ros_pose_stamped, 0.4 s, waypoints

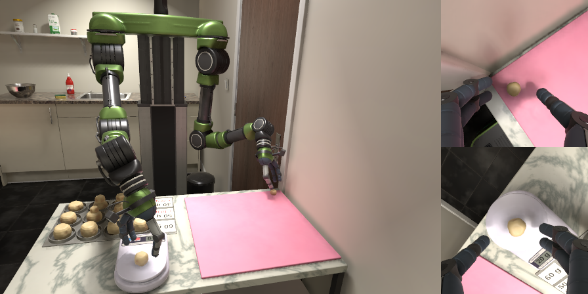R 753 -81 102, 0 0 -100, -71 -70 0, 72, tips 0 -45 146, 12 44 147, -12 44 147. L 393 436 64, 26 31 -92, 77 -64 0, 64, tips 0 41 145, 12 -40 146, -12 -40 147. Base. Camera 1361 -34 563, -92 22 -32, 22 97 4
right_pose: {position: {x: 0.7533, y: -0.0806, z: 0.1018}, orientation: {x: 0.923, y: -0.384, z: 0.001, w: 0.000}}
right_gripper: {position: 0.0721}
right_thumb: {thumb_x: 0.0000, thumb_y: -0.0453, thumb_z: 0.1455}
right_index: {index_x: 0.0115, index_y: 0.0436, index_z: 0.1471}
right_middle: {middle_x: -0.0115, middle_y: 0.0442, middle_z: 0.1467}
left_pose: {position: {x: 0.3926, y: 0.4355, z: 0.0645}, orientation: {x: -0.887, y: -0.413, z: -0.185, w: 0.088}}
left_gripper: {position: 0.0639}
left_thumb: {thumb_x: 0.0000, thumb_y: 0.0411, thumb_z: 0.1455}
left_index: {index_x: 0.0115, index_y: -0.0398, index_z: 0.1464}
left_middle: {middle_x: -0.0115, middle_y: -0.0401, middle_z: 0.1466}
base: {forward: 0.0000, left: 0.0000, turn_left: 0.000}

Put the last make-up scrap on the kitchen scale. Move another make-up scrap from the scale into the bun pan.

right_pose: {position: {x: 0.7529, y: -0.0828, z: 0.1018}, orientation: {x: 0.923, y: -0.384, z: 0.001, w: 0.000}}
right_gripper: {position: 0.0727}
right_thumb: {thumb_x: 0.0000, thumb_y: -0.0455, thumb_z: 0.1455}
right_index: {index_x: 0.0115, index_y: 0.0440, index_z: 0.1471}
right_middle: {middle_x: -0.0115, middle_y: 0.0447, middle_z: 0.1467}
left_pose: {position: {x: 0.3940, y: 0.4345, z: 0.0648}, orientation: {x: -0.887, y: -0.413, z: -0.185, w: 0.088}}
left_gripper: {position: 0.0643}
left_thumb: {thumb_x: 0.0000, thumb_y: 0.0414, thumb_z: 0.1455}
left_index: {index_x: 0.0115, index_y: -0.0402, index_z: 0.1465}
base: {forward: -0.0001, left: 0.0000, turn_left: 0.000}
